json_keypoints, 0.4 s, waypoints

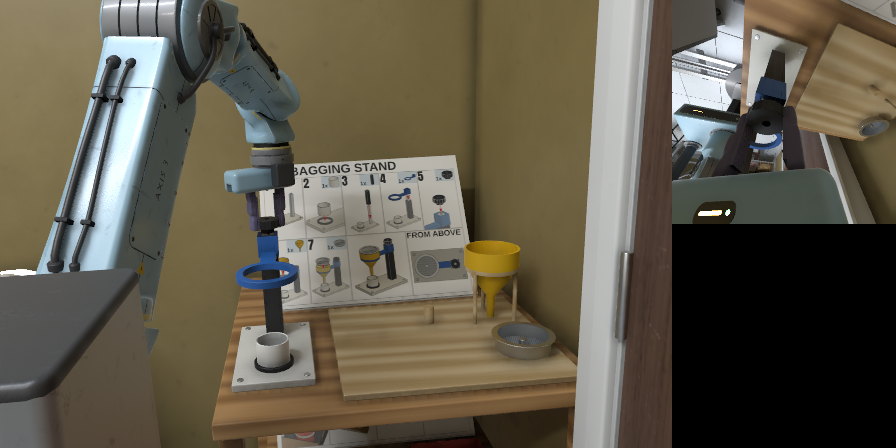R 546 -171 1060, -1 0 -100, 48 -88 -1, 34. Base. Camera -346 -194 1258, 97 -8 -23, -9 -99 -5
{"arm": {"points": [547.9, -171.0, 1180.4, 533.1, -147.3, 1060.6, 559.1, -194.6, 1060.2]}, "base": [0.0, 0.0, 0.000]}

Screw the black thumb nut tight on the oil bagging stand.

{"arm": {"points": [534.7, -173.4, 1179.2, 539.3, -150.3, 1059.5, 525.5, -192.9, 1059.1]}}
